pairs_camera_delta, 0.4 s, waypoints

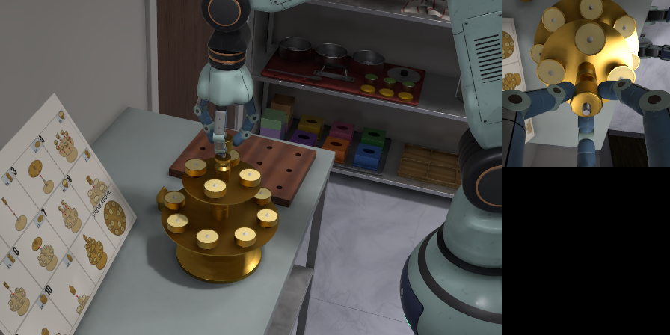R -47 -46 1189, -6 81 58, 79 39 -47, 26, tips 0 -21 146, 19 11 146, -17 10 146. Base. Camera 901, 6 -82 -57

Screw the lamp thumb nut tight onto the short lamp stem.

position x=+0 y=+7 z=+5 grip=-14 thumb thumb_x=+0 thumb_y=+10 thumb_z=-5 index index_x=-14 index_y=-9 index_z=-7 middle middle_x=+14 middle_y=-7 middle_z=-7 | base forward=+0 left=+0 turn_left=+0.0
